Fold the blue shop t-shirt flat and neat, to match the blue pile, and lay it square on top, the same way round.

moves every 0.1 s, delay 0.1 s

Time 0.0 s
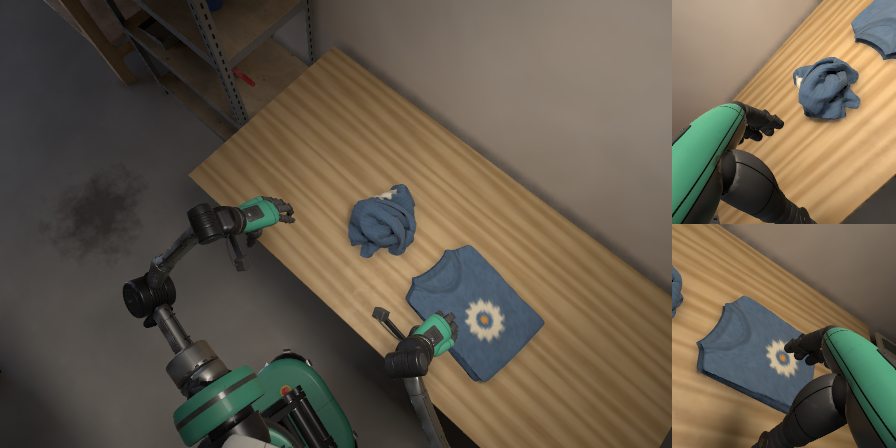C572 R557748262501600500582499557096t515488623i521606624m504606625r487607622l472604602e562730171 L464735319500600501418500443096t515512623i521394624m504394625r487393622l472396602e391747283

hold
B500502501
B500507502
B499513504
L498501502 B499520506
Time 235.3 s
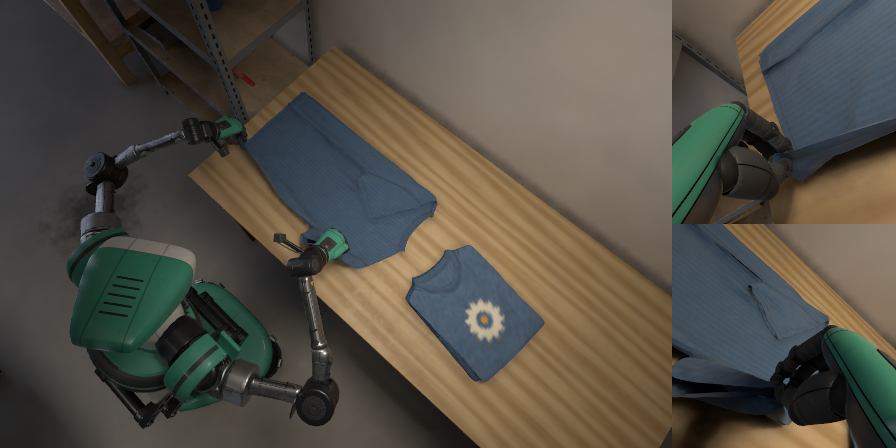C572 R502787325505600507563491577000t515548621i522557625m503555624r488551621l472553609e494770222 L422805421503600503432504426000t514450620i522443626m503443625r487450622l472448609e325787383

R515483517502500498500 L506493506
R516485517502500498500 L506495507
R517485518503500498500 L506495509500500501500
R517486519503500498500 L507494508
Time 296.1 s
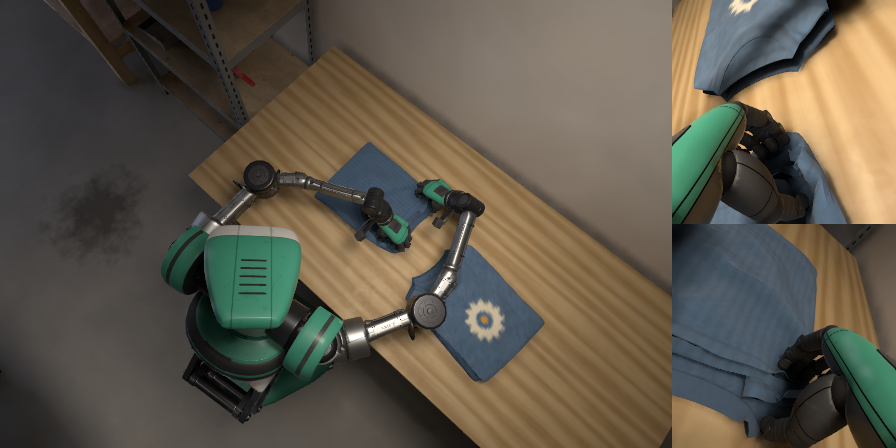C572 R581816370497600505439495579053t514513624i521581626m504581625r487581622l472583609e565777276 L548817335493600504416492553054t515488625i521419626m504419625r487418622l472416609e451769368

R500503500502500502500 L500502501500501501500
R500503500503500503500 L500503500
R500502500503500503500i501501500 L500503500501500501500t501501499
R500502500m500502501
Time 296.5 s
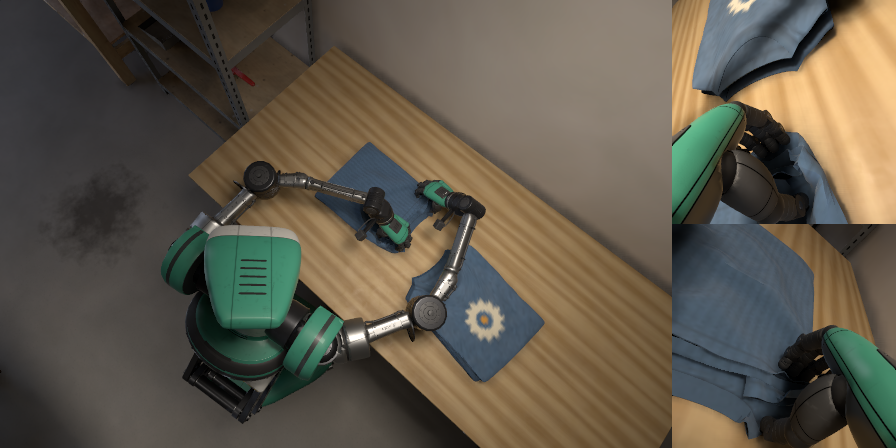C572 R581817370494599509439490579053t514513624i521581625m504581625r487581622l472583609e565778275 L548817335493600504416492554055t515488625i521419626m504419625r487418622l472416609e451769368

R500503500t501500500
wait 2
Lt500500501
Rt502500500
Rm499501500 L500503500500500501500
Lm500498501
Ri499499500
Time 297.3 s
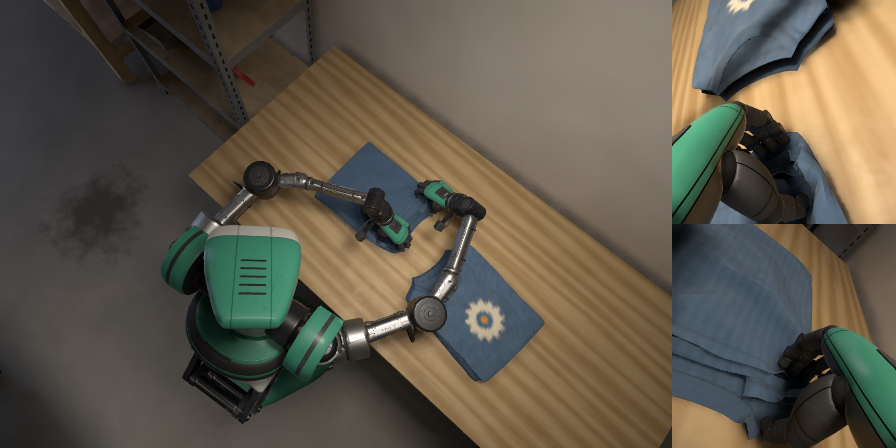C572 R581817370493599509439489579054t514512624i521582625m504581625r487581622l472583609e565778274 L548817335492600505416491553055t515488624i521419625m504419625r487418622l472416609e451769368

Li500499500
Rt501502500i500497500m500498500r500498500l500498500 Lt500498500i500502500m500501500r500502500l500502500
R500504500501500500500t501509500i500496500r500495500l500495500 Lt500491500i500504500m500502500r500506500l500506500
Rt502520497i500490499m501495499l500495500 Lt501480497i500510499m500505499
Rt503534492i500483497m501491498r500496500l500496500 Lt503465491i500518497m500510498r500505500l500504500
R501503500500500501500t504539486i499478495m501486497r500495500l500495500 L500503500500500501500t504457484i499524494m500514497r500505500l500504500
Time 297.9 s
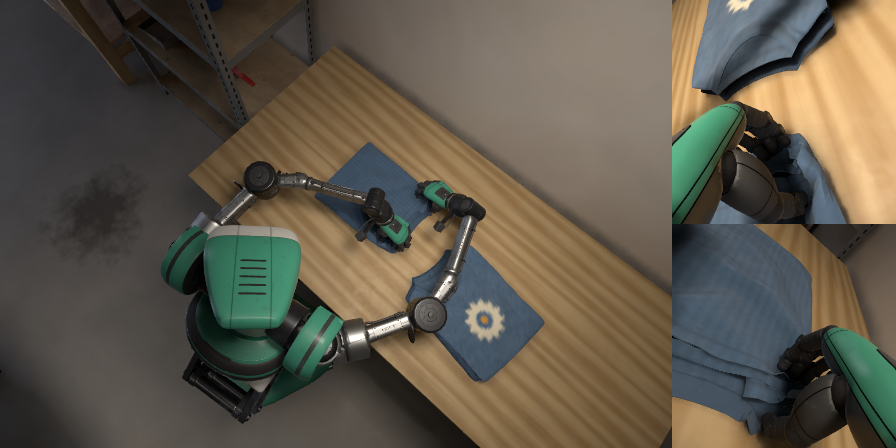C572 R581817370494599510439488579043t515520624i521577625m504579625r487577622l472579609e566779274 L548817335492600505416491553046t515483624i521423625m504421625r488423622l472421609e451769368

Rt502525490m500487498r500493500l500493500 L500503500501500501500t503470489i499518496m500512498r500507500l500507500
R501502499501500501500t500507499i500491499m500491500r500491500l500492500 L500502499501500501500t501491498i500509498m500508500r500509500l500509500
R501503500t499497503i500495500r500492500l500493500 L500502499501501502500t500501502i500506499r500509500l500509500
R501504500501500501500t499495503i500496500m500497501l500495500 Lt500504503i500505500m500503501l500506500
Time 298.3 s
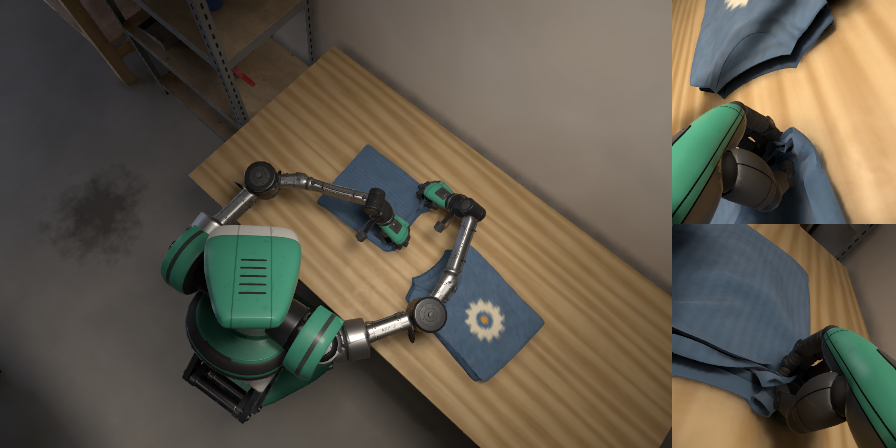C572 R581817370492599511439486578004t517547617i520564623m504568623r487570622l472571609e566779274 L548817335491599506416490553005t517455617i520436624m504433623r487430622l472428609e452769367

R501504500501500501500t499493503i500499500m500499501r500498499l500498500 L500503500501500502500t499507503i500503500m500501500r500502499l500502500
R501504499501500501500t499489503i500502501r500500499l500501500 L500504500501500502500t499512505i501500501m500499501r500499499l500499500
R501504499501500501500t499487504i501504502m500500501r500502500 L500504500501500502500t499515505i501497501m500498501r500498500l500497500
R501504500501500501500t499491503i501502502m500499501r500499500l500499500 L500504500501500502500t499511504i500499501m500500501r500501500l501500500
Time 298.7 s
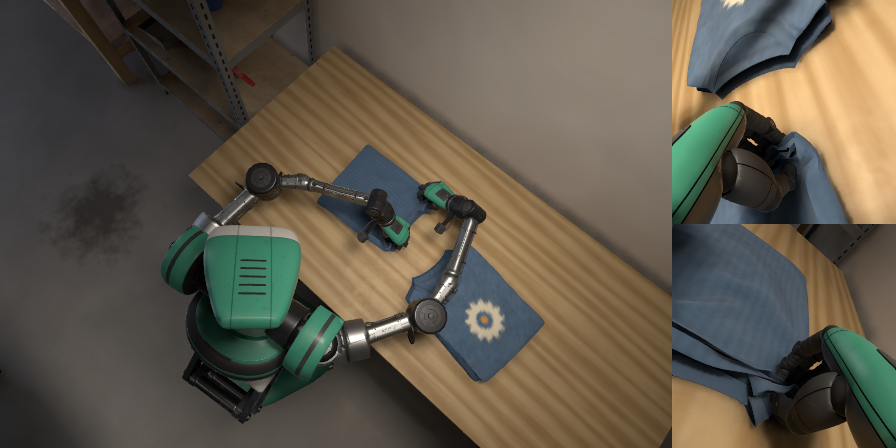C572 R581817370491599513440484578012t516538621i520563624m504567624r487566621l472567609e566780273 L548817335489599507416487553009t516460620i521437624m504435624r487435621l472433609e453769366

R501504500501500501500t500499501i500501501m500500501r500496500l500496500 L500504500501500503500t500503501m500499500r500505500l500505500
R501505500501500501500t501512497i500495498m500497499 L500504500501500503500t501492498i500505499m500502500
Rt502525491i499488496m500493498r500496500l501496500 Lt502480493i500511496m500505498r500504500
R501504500t504534483i499482493m500490496 Lt504470486i499517493m500509497
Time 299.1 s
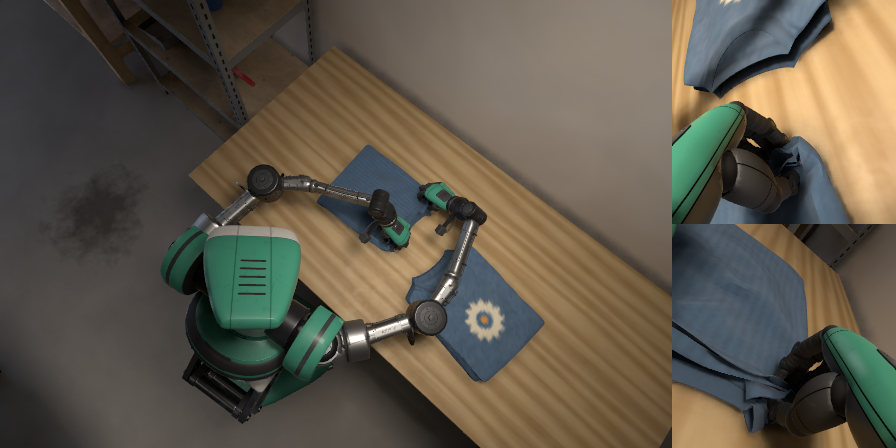C572 R581817370489598516440481578015t516534623i521563625m504566625r487563621l472565609e566780272 L548817335486599508417484553014t515465623i521437625m504435624r487438622l472436609e454768365

Rt505531481i499481492m500489496 Lt505466481i499520492m501510497r500502500l500501500
R502504499t505529482i500480492m500489497r500498500l500499500 L500503500t505467481i499520492m501509497r500502500
Rt505529482m501489497r501497500l500499500 Lt505468481i500521491r500502500l500502500
Rt505530481i499478491m501489496l500498500 Lt505467480i499523490m500509496r500503500l500503500
